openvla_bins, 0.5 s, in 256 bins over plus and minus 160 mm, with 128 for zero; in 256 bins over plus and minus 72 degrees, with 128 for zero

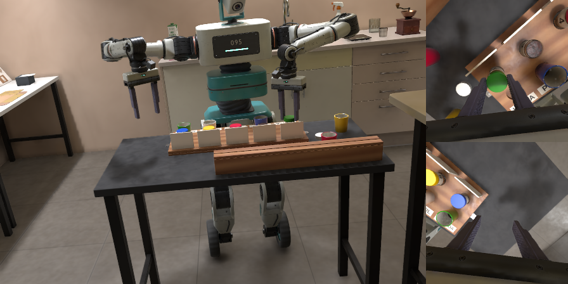R -256 -115 1629, 10 93 36, -84 28 -47, 74. L 310 -101 1689, 10 93 36, -84 -12 53, 47. Base. Camera 642, -10 -93 -36

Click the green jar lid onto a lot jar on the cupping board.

128 128 128 128 128 128 148 130 145 134 128 128 128 71 128 128 128
